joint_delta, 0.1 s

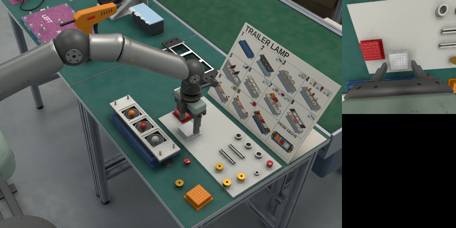R joints 19 62 -5 57 5 62 -24, 678 -254 53, 0 0 -100, 0 -100 0, 67. Torso joints 515. Base. Camera 39 -1030 1089, 42 58 -70, 81 -58 1

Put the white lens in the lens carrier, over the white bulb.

R501516501497501486500500
